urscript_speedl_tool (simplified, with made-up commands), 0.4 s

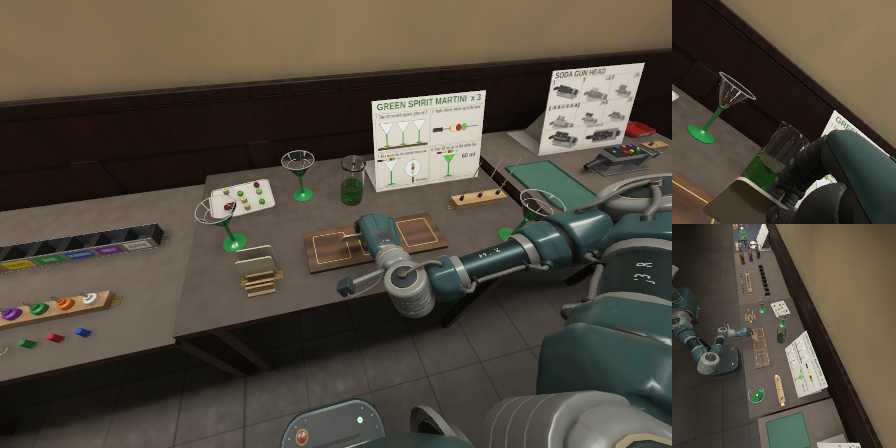R 64 464 363, -13 81 57, -17 -59 79, 0, tips 15 40 124, 24 55 125, 6 54 125, -10 43 56, -22 42 51. Base. Head -13 49. Camera 1412, 0 76 65, 100 0 0

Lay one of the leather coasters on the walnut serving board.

speedl(in_tool([-0.234, 0.002, 0.039, -0.58, -0.02, 0.01]), a=5)
rq_move(255)
set_thumb([0.000, 0.000, 0.000])
set_index([0.000, 0.000, 0.000])
set_middle([0.000, 0.000, 0.000])
set_ring([0.000, 0.000, 0.000])
set_little([0.000, 0.000, 0.000])
set_base([0.000, 0.000, 0.000])
set_head([0.00, 0.00])
